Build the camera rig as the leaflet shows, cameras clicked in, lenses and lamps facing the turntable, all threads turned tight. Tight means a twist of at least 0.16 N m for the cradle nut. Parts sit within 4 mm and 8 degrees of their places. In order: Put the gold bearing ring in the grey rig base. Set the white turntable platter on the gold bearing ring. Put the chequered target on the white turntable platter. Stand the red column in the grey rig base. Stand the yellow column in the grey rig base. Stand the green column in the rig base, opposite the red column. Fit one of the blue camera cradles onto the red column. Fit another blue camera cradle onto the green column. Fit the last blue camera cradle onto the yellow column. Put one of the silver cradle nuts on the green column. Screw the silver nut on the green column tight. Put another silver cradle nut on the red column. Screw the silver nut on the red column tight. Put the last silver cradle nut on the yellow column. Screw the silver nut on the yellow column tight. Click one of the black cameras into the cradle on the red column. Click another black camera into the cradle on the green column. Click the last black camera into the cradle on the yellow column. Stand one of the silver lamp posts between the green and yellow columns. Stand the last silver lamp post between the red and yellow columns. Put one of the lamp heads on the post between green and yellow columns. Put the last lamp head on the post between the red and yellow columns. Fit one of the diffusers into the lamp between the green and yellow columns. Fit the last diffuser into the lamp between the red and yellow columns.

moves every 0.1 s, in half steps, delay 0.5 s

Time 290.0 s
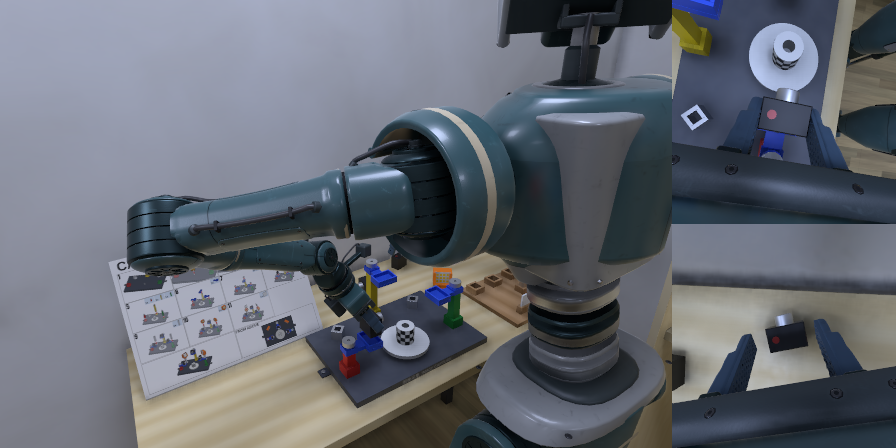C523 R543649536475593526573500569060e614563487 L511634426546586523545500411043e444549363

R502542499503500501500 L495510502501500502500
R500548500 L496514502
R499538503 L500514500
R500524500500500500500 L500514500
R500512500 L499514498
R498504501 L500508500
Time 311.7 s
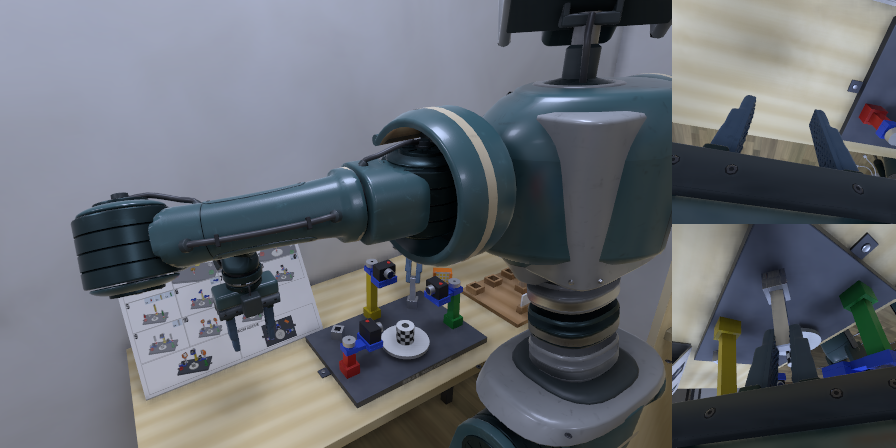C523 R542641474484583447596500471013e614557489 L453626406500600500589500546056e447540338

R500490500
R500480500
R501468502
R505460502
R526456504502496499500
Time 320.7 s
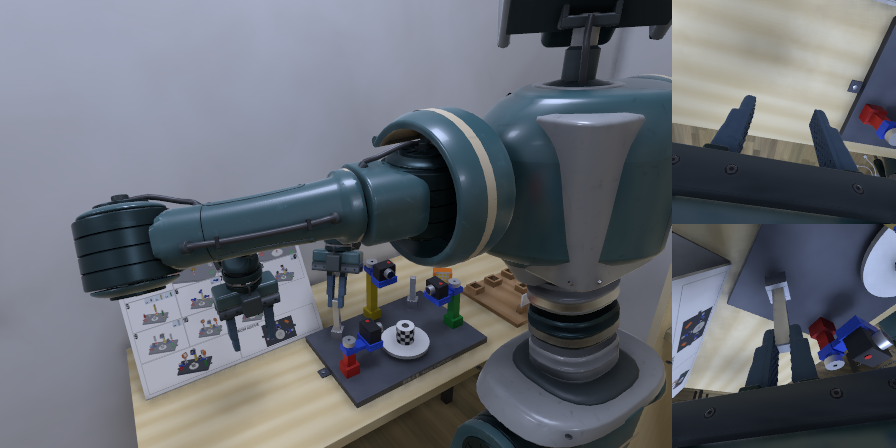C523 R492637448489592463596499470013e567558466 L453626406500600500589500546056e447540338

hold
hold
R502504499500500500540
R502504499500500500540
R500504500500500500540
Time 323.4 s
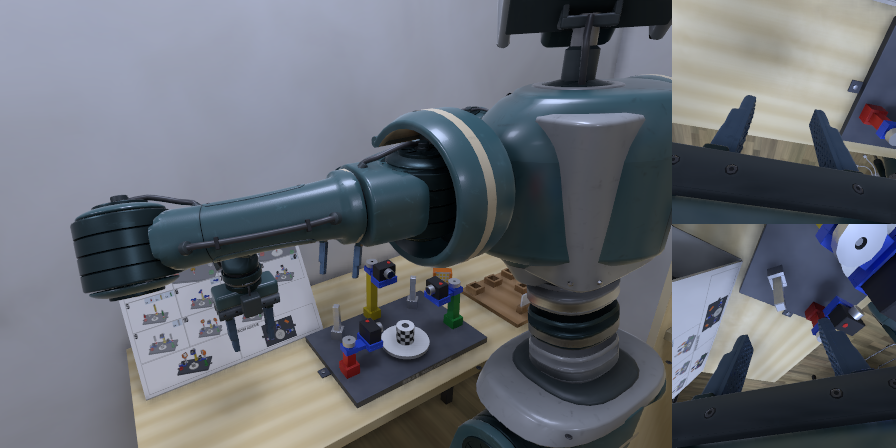C523 R496618456486592464593500463068e576544476 L453626406500600500589500546056e447540338

R573530616499558498500
R580530616499558498500e569496513
R584530611500558500500
R588530605502558499500
R593532601502560499500
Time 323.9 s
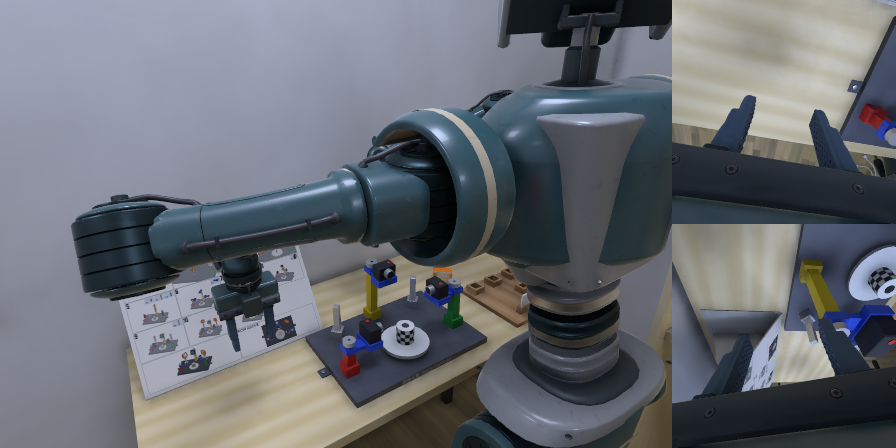C523 R513616486472592473569500428068e597540488 L453626406500600500589500546056e447540338

R598530599502560499500
R605530594500558500500
R608528590500556500500
R610528585500554500500
R611530582502552499500
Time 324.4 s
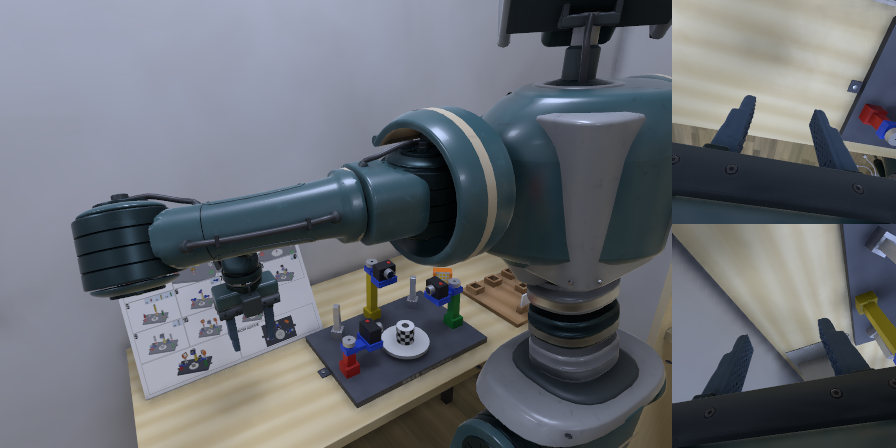C523 R536624519463592492518499402068e618541492 L453626406500600500589500546056e447540338

R614534579499548498500
R611536578500544500500
R601540569502536499500
R587544558502528499500
R556538538500516500500
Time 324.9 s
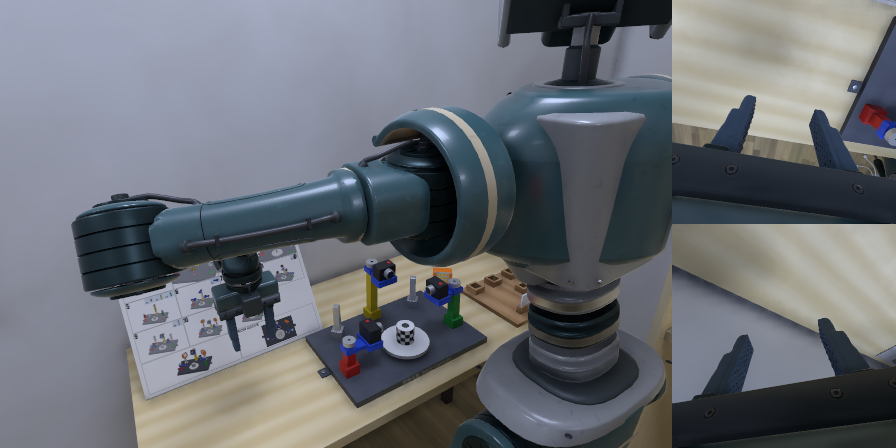C523 R565632543464593512467499406068e632543491 L453626406500600500589500546056e447540338

R529530520
R510518509
hold
hold
hold
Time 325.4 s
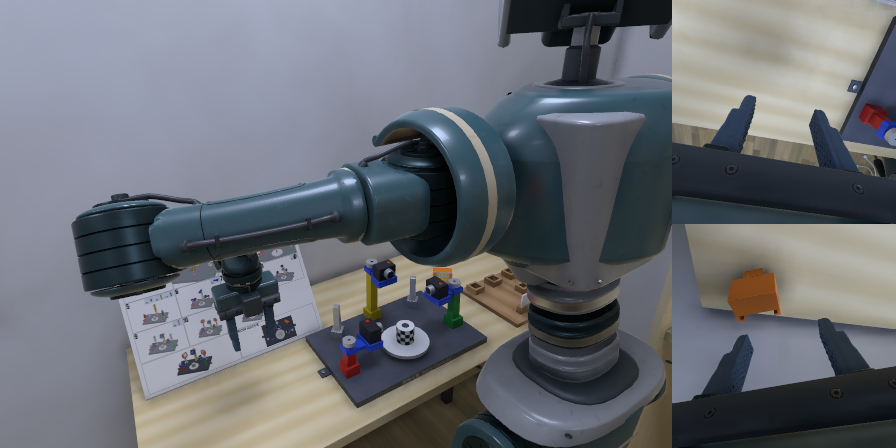C523 R589641559470593523439500421068e635551490 L453626406500600500589500546056e447540338

hold
R500520500502500499500
R499542498
R499548498
R500538500
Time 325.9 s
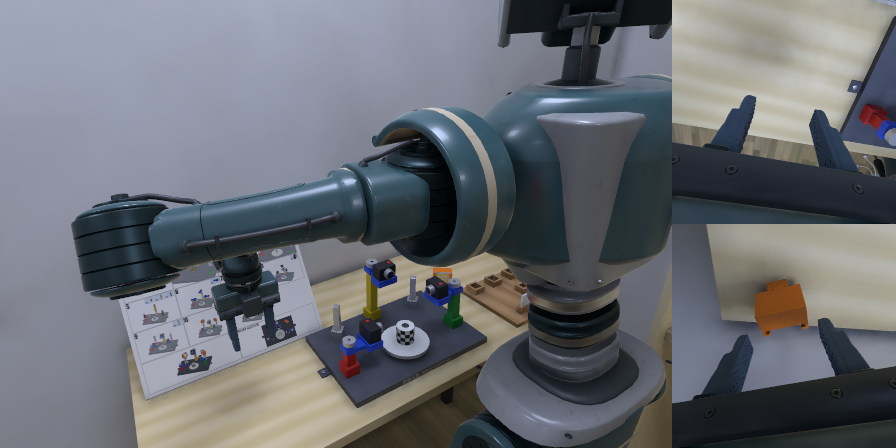C523 R593646562471593523437499423068e633556489 L453626406500600500589500546056e447540338

R500524500
R500512500
R500506500
R498502501
hold
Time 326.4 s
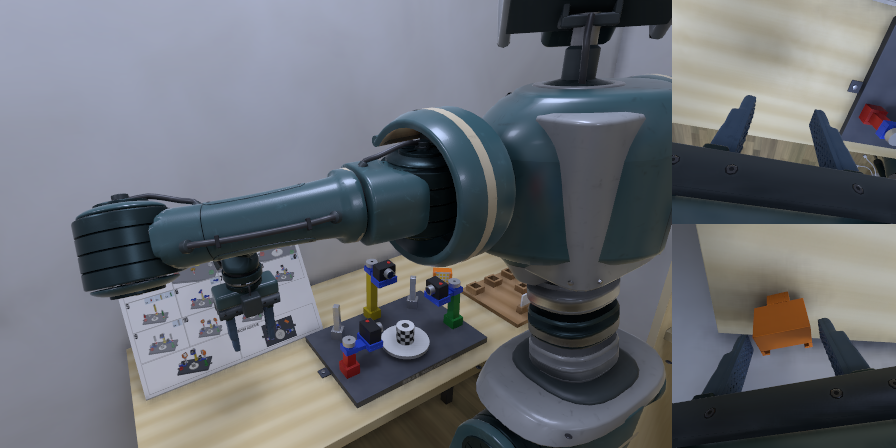C523 R593653562471593524437500423068e630562488 L453626406500600500589500546056e447540338

hold
R500500500500500500460
R500500500500500500460
R500500500500500500460
R500500500500500500460
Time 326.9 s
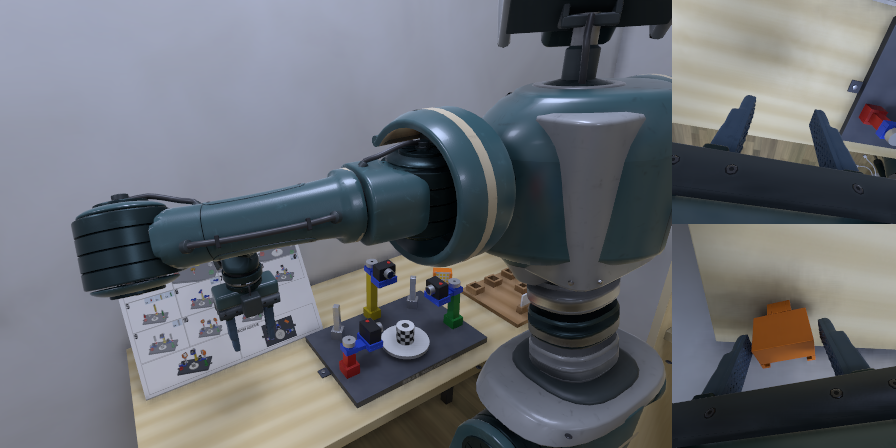C523 R593656562471593524437500423068e627565487 L453626406500600500589500546056e447540338

R500500500500500500490
R500500500500500500490
R500498500500500500490
R500492500
R500484500
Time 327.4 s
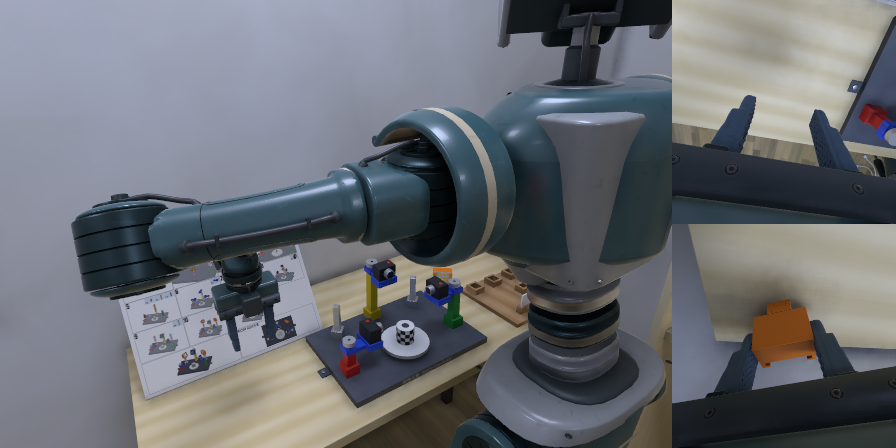C523 R593656562471593524437500423052e627565487 L453626406500600500589500546056e447540338

R493472490500496500500
R483460472500488500500
R465452441500470500500
R448450412500452500500
R434452389498434501500
R428456381498424501500
R425460376497416499500
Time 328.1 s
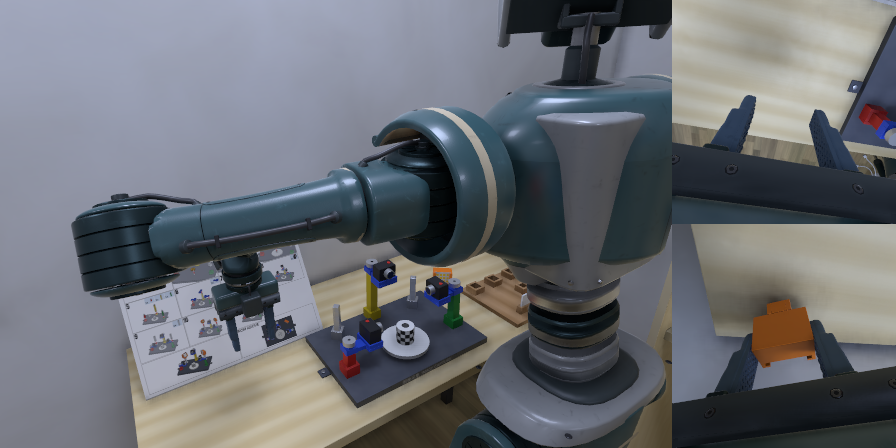C523 R592653561471593524438500422051e630562488 L453626406500600500589500546056e447540338

R427462375497412499500
R428462377498410501500
R430464376498410501500e469484509
R430462378500410500500e455482511 Le497496503
R433464379500412500500e446486511
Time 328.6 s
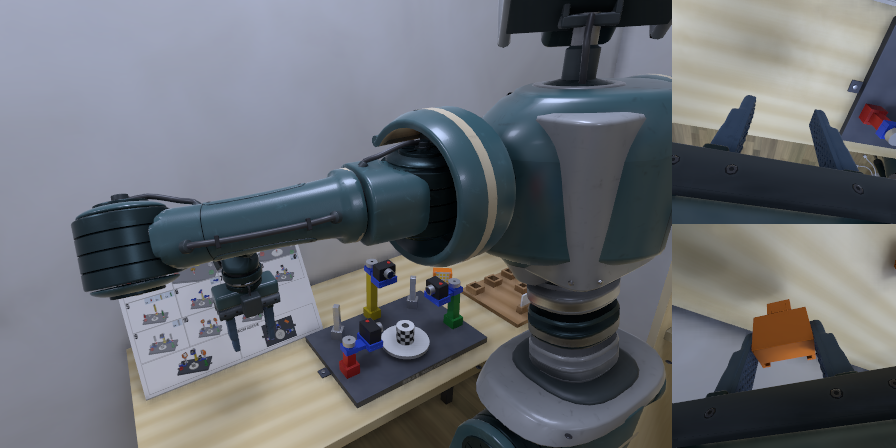C523 R579640539463593509478501402051e642547489 L453626406500600500589500546056e447540338

R433464379498416501500e432484510
R436470380498424501500e423490508
R438476390500436500500e427494504
R447490405500450500500e426504500
R463504436498470501500
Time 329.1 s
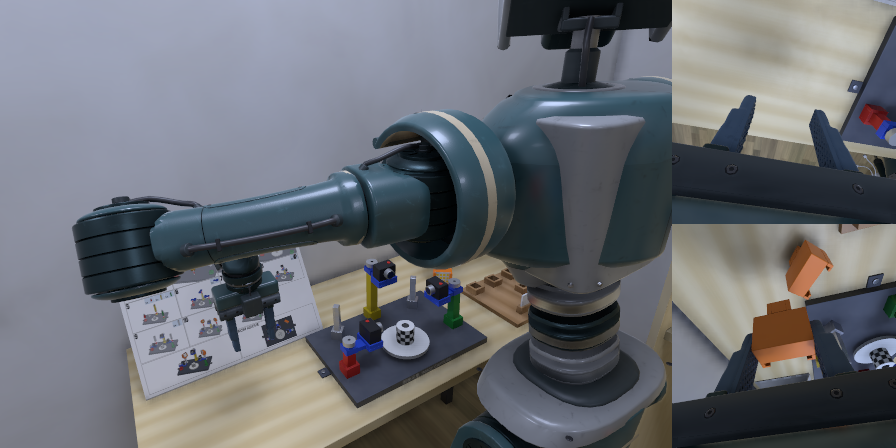C523 R560631506469593480555500416051e637543491 L453626406500600500589500546056e447541338

R478514466
R494516485
R498506496500500500500
hold
hold
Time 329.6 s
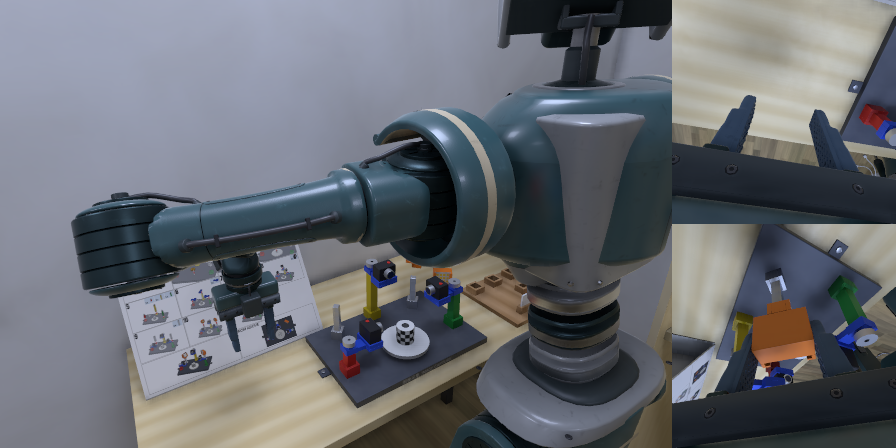C523 R544624477487593465594500466051e618540492 L453626406500600500589500546056e447540338

R502506510
R505512515502498499500
R505512511
R502510504
R500510500
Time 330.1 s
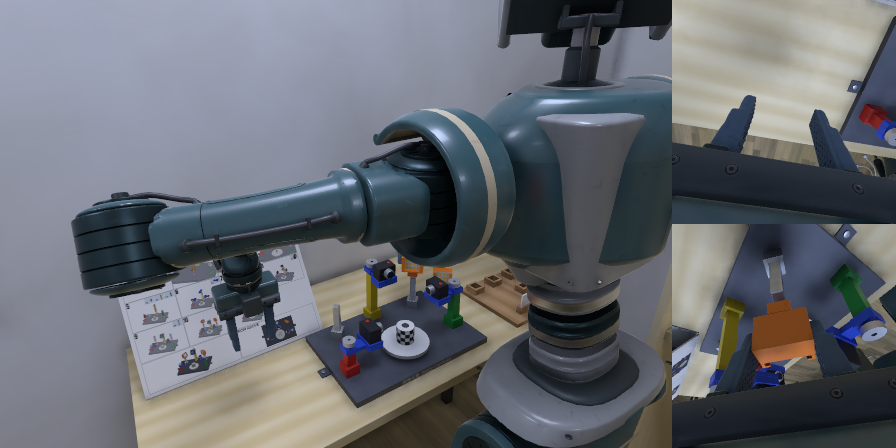C523 R541626472489592463596500471051e614542492 L453626406500600500589500546056e447540338

R500514500
R500522500
R501526502
R500518500
hold
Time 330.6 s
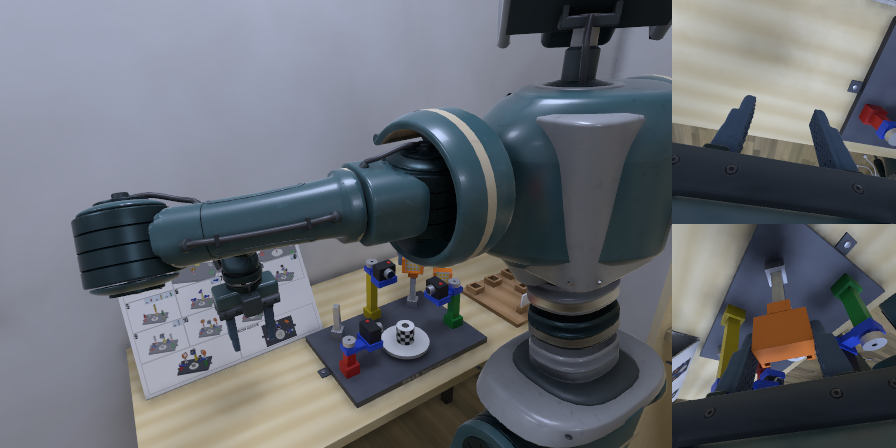C523 R542628474489593464596500472051e614543492 L453626406500600500589500546056e447540338

R500504500
hold
R501504502500500500517
hold
hold
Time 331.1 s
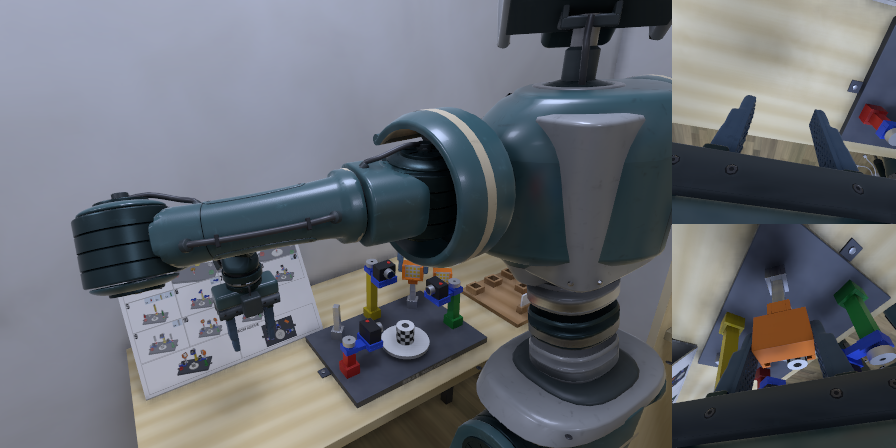C523 R542633474489593464596500472051e613546491 L453626406500600500589500546056e447540338

hold
R499496498
R499488498
R500476500
R500462500
R501454502
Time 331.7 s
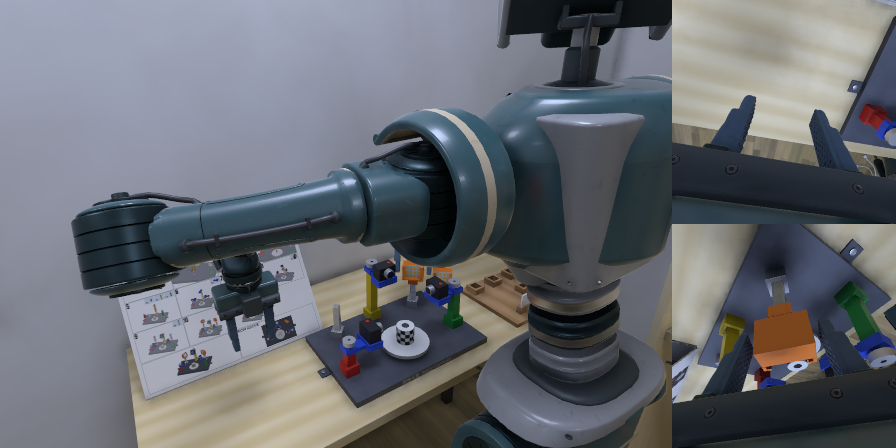C523 R542634474489593464596500472068e613547491 L453626406500600500589500546056e447540338

R513460514504500498500
R530478528509500496500
R552508553524496494500
R570536574537494490500
R580554587549492487500
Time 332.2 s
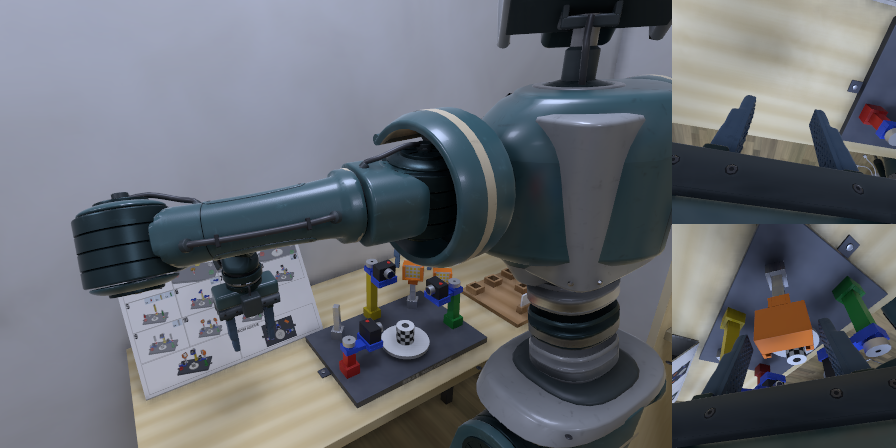C523 R542629474489593464596500472068e614544491 L453626406500600500589500546056e447540338

R583564588555492486500e522504501
R572566578552492488500e526532499 Le499496503
R555564561542494490500e525552498
R535554539528496494500e518550496
R515538520e507534497
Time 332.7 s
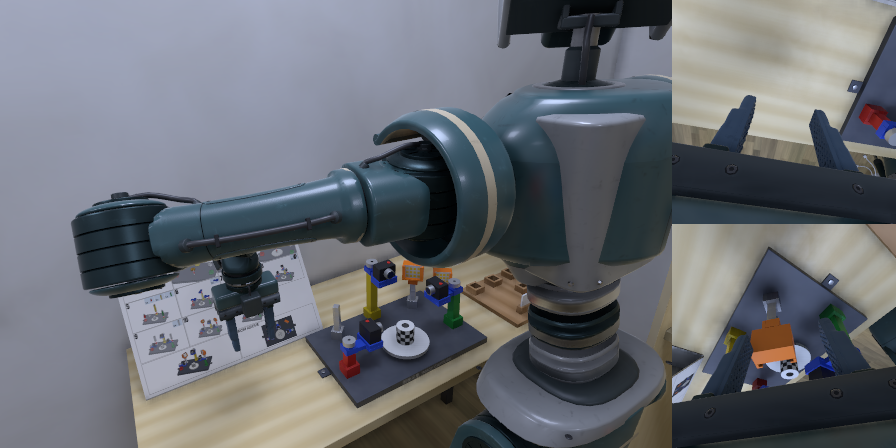C523 R554629487496598483597500474068e622537492 L453626406500600500589500546056e447540338

R505518507504500500500e499518498
R501506502502500499500
hold
hold
R500524500
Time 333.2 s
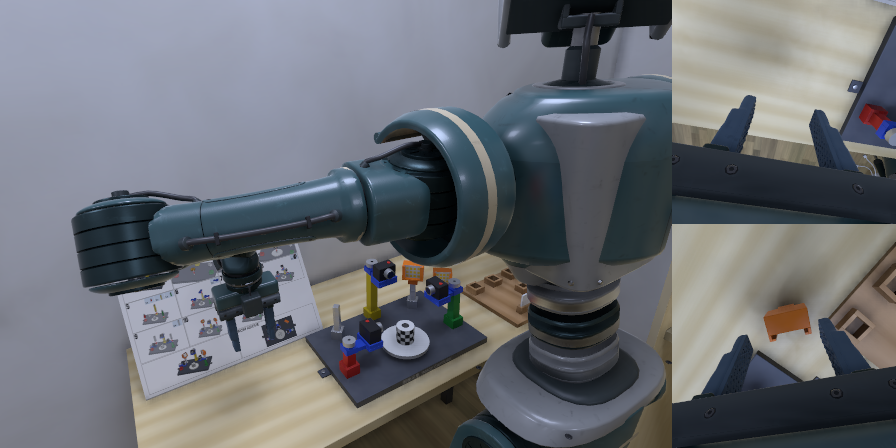C523 R568643502504598518598500480068e627545492 L453626406500600500589500546056e447540338

R501544497
R501550497
R500540500
R500526500
R500514500
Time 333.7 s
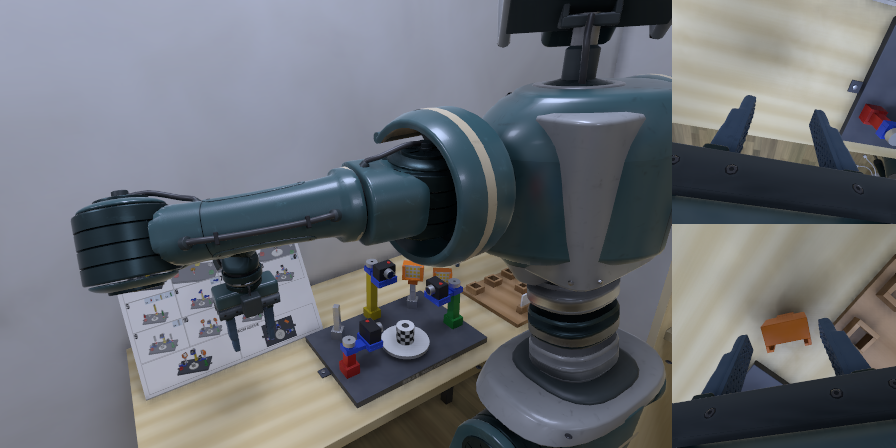C523 R569646503505598520598500480068e626548491 L453626406500600500589500546056e447539338

hold
hold
hold
R500498500500500500460
R500500500500500500460
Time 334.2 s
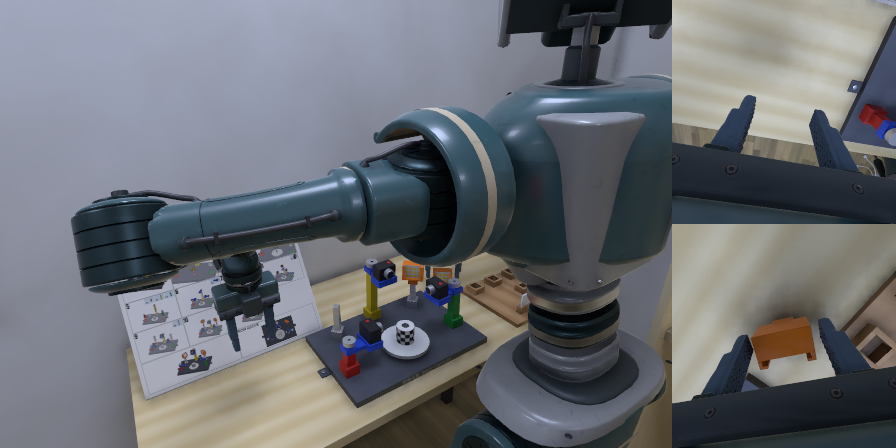C523 R569656503505598520598499480068e624554490 L453626406500600500589500546056e447539338

R500500500500500500460
R500500500500500500460
R500500500500500500490
R500500500500500500490
R500496500500500500490
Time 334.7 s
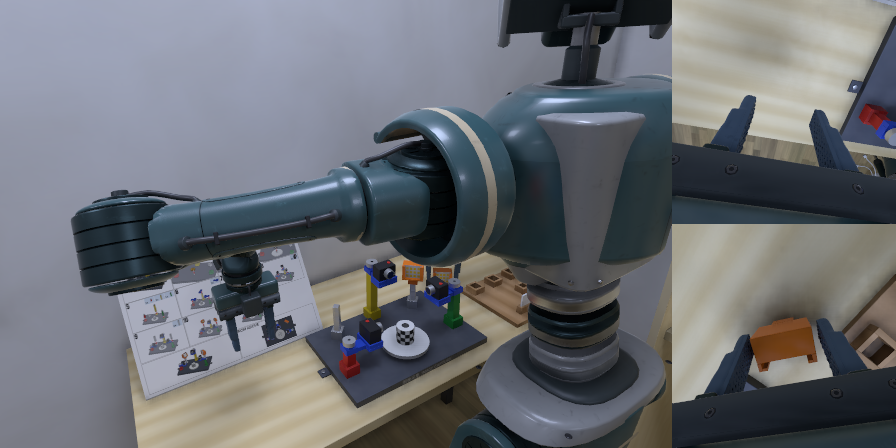C523 R569656503505598520598499480060e624554490 L453626406500600500589500546056e447539338

R500490500
R500474500
R500458500
R501430502e516454506
R501398502e527434506
R497376497500492500500e534428502
R488366492500478500500e532426499 Le498500501
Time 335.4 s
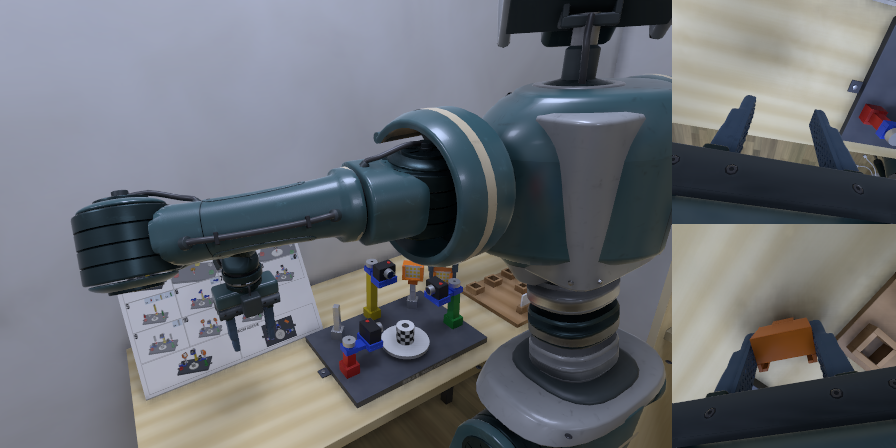C523 R569655503505598520598499480052e625553491 L453626406500600500589500546056e447539338

R469370479499464498500e512430497
R444382462499456498500e486438498
R419412442500450500500e456454500
R400444428500446500500e428472501
R387472419500442500500e403486499
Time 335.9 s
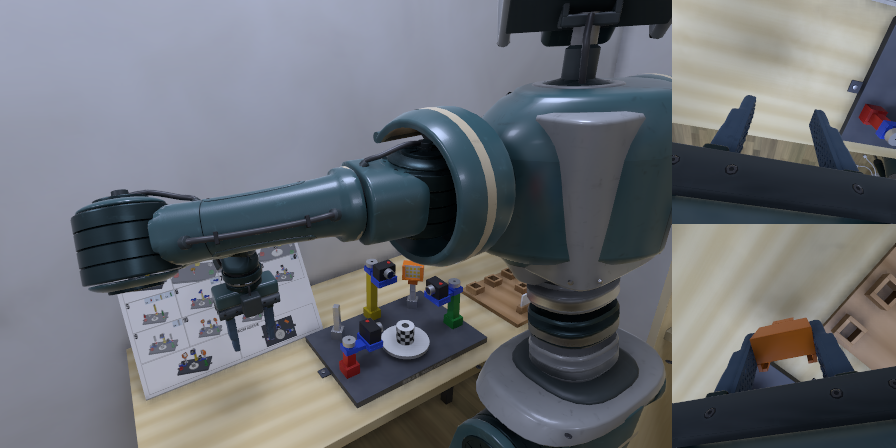C523 R569631503503598521599500484052e632537491 L453626406500600500589500546056e447539338

R382490417498440501500e395498494
R381498415498438501500e391508487
R383500414498438501500e394508479
R383500414501440502500
R384502416501442502500
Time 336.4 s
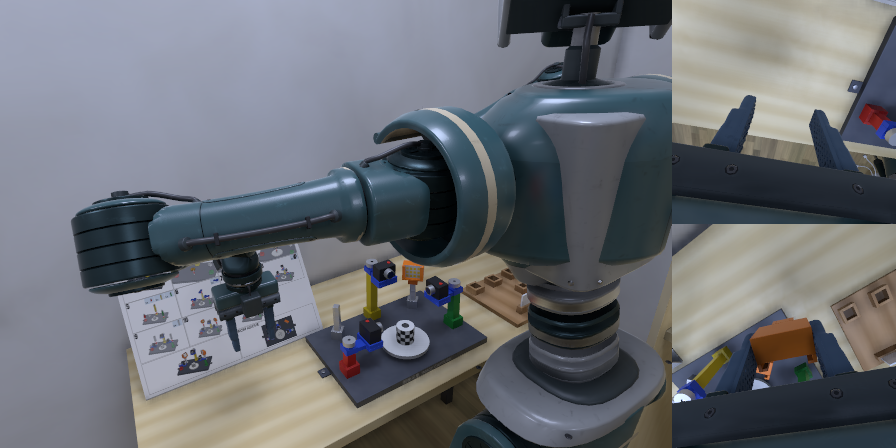C523 R553608491496598520598500522052e624527491 L453626406500600500589500546056e447540338

R386514415499444503500
R392534419499448503500
R409556433501454502500
R432578451501462502500
R461580471500474500500
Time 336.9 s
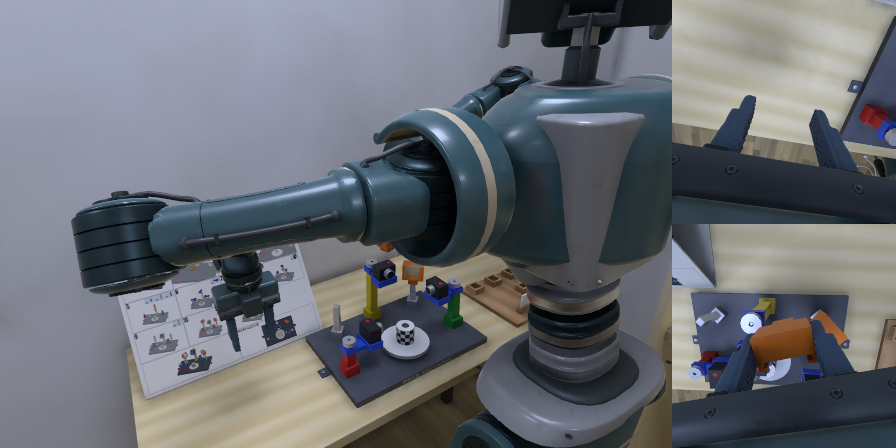C523 R522607469486598514571500570052e595528487 L453626406500600500589500546056e447540338

R484562489
R496536500
R499514503
hold
hold
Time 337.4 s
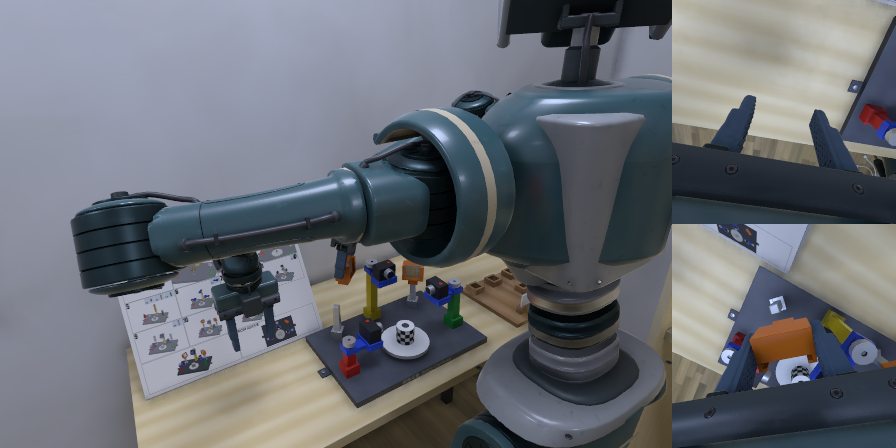C523 R496618449481598506534501594052e572539474 L453626406500600500589500546056e447540338

R503500501
hold
R496506502501500502500
R489512505
R489516505
R493512503
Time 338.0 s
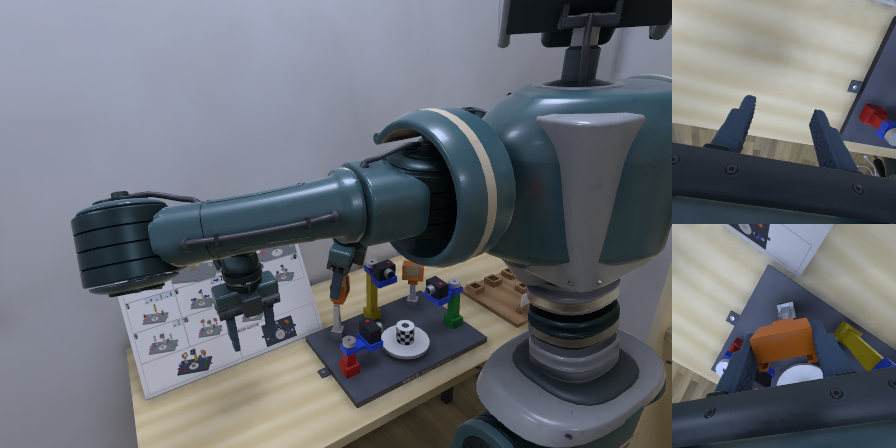C523 R494626448480598505529501596052e570545471 L453626406500600500589500546056e447540338

R498510501
R500510500
R500516500
R500526500
R500526500
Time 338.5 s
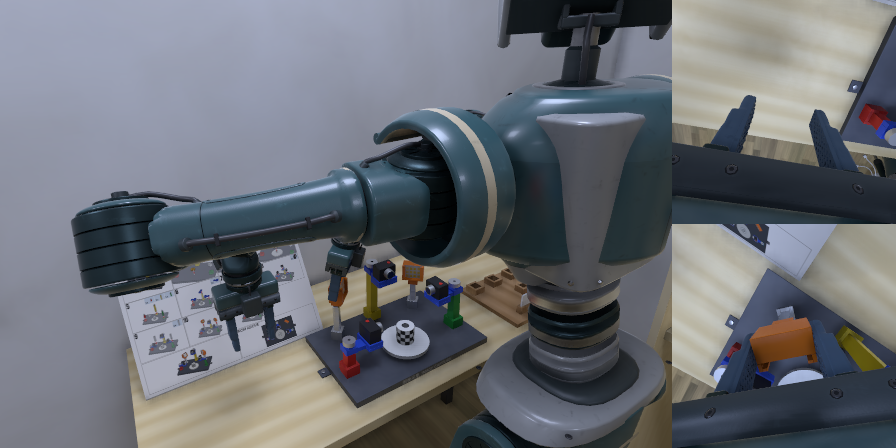C523 R493629449480598506529501596052e569547470 L453626406500600500589500546056e447540338

hold
hold
hold
R500506500500500500513
hold
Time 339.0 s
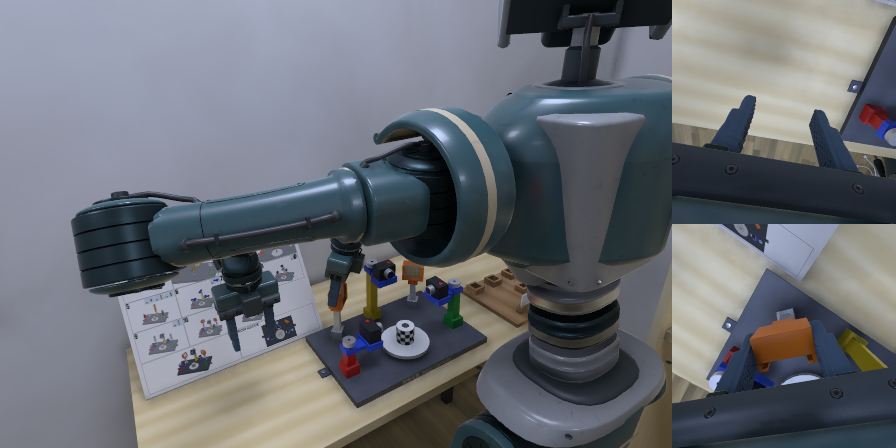C523 R492633449480598506529501596052e568550470 L453626406500600500589500546056e447540338

hold
hold
R502496499
R502488499
R501476502
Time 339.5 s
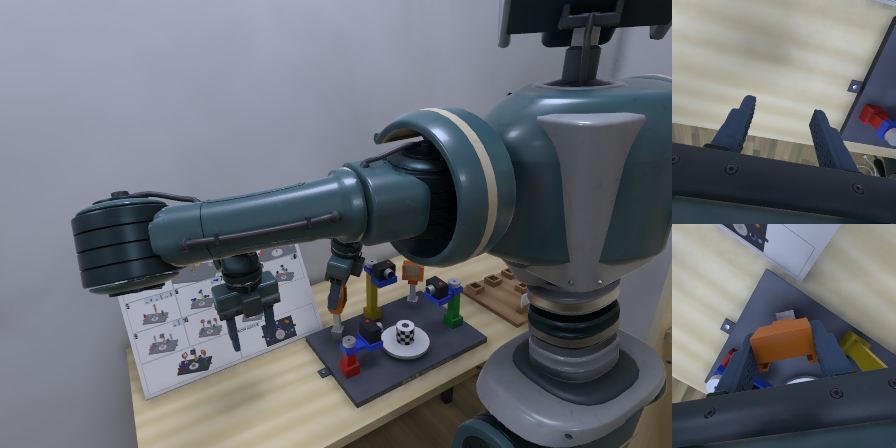C523 R492634449479598506529500596053e568550469 L453626406500600500589500546056e447540338

R501462502
R503450501
R510430502499500498500
R526416504499498498500e525438526
R562420507498492496500
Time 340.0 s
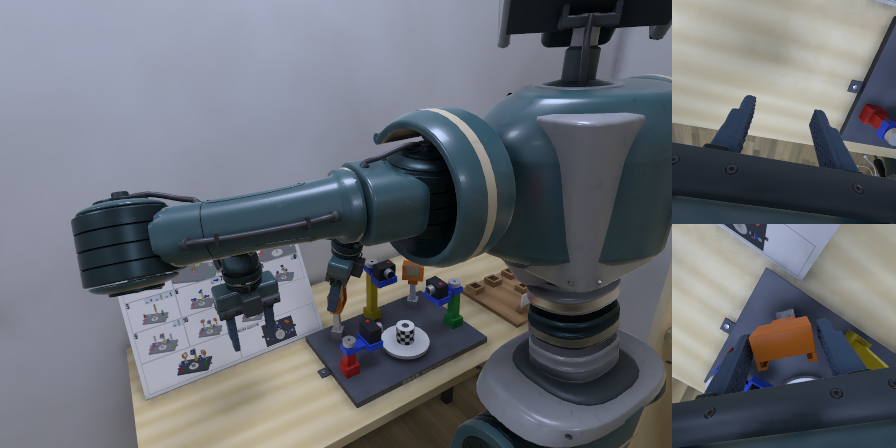C523 R492634449479598506529501596065e568550469 L453626406500600500589500546056e447540338

R599438511497484493500
R625470517497480488500
R637498518498478486500
R642516518497476484500
R642522518497474484500
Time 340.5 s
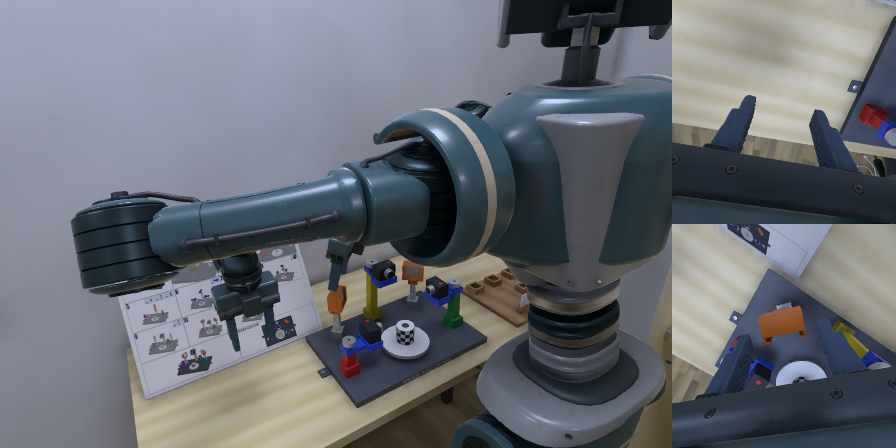C523 R495618449480598505529501596065e572540473 L453626406500600500589500546056e447540338

R642526518500472485500
R642526518500470485500e596492519
R642524518499470483500e597492512
R642524520501472482500e599492506
R645526521503472481500e603496500
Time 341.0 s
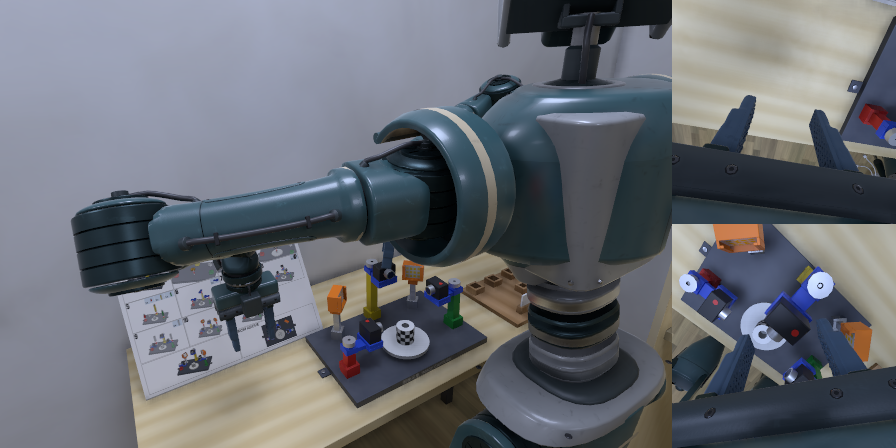C523 R526611453488599501512501599065e594531487 L453626406500600500589500546056e447540338

R642524520503472483500e610508493
R638526520502472486500e633542480
R636530521502474486500e648562465
R633548520505476487500e640568447
R622562518505478487500e621566438
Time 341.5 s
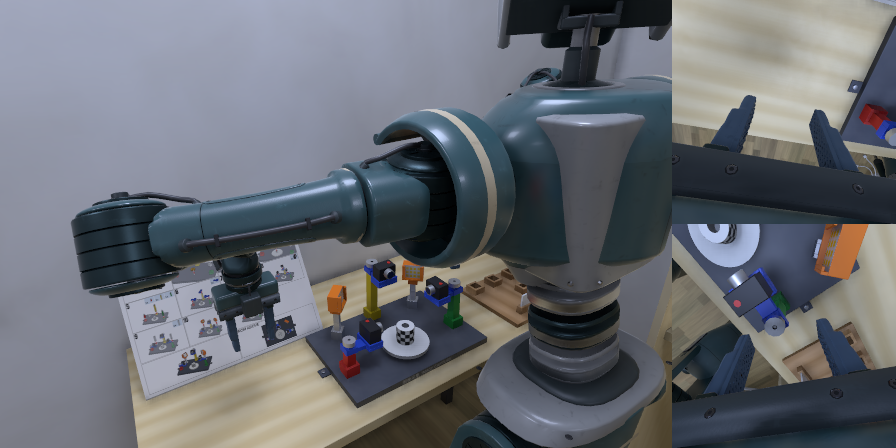C523 R562617458501600500486501599065e621529492 L453626406500600500589500546056e447540338

R592578516506480489500e580560449
R562586512505484491500e535548471
R531572506
R512548501
R502522499
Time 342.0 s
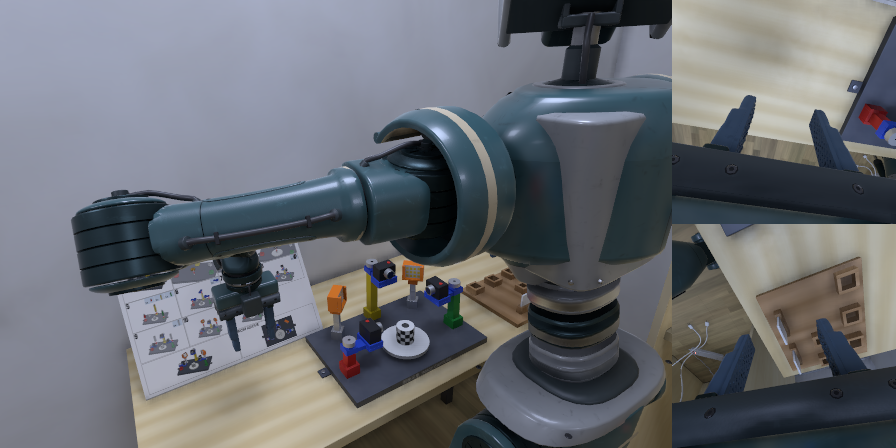C523 R599625464513599504463501593065e656540484 L453626406500600500589500546056e447540338

hold
R500500500
hold
R500502500500500500460
R500514500499500498460
